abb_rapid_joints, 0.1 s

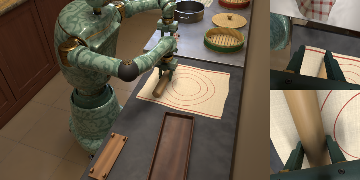R joints 108 12 -93 91 -123 106 -44, 519 -2 23, 0 -1 -100, 100 -1 0, 44. L joints 104 52 -69 124 148 -134 31, 453 218 115, 1 0 -100, 100 0 1, 40. Torso joints 167. Base. Camera 817 -1005 865, -33 67 -66, 92 40 -5
T_ROB_R: MoveAbsJ [108.3,11.8,-93.1,91.3,-122.6,106.0,-43.6], vmax, fine, tool0;
T_ROB_R: g_MoveTo 44.0;
T_ROB_L: MoveAbsJ [103.8,52.3,-69.3,123.6,147.6,-134.0,31.5], vmax, fine, tool0;
T_ROB_L: g_MoveTo 40.3;
Set_torso [166.5];
Set_base [0.0,0.0,0.0];

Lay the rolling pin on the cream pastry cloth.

T_ROB_R: MoveAbsJ [108.1,11.9,-93.2,91.5,-122.8,105.9,-43.3], vmax, fine, tool0;
T_ROB_R: g_MoveTo 62.0;
T_ROB_L: MoveAbsJ [103.9,52.4,-69.3,123.6,147.7,-134.0,31.5], vmax, fine, tool0;
Set_base [0.1,0.1,0.0];
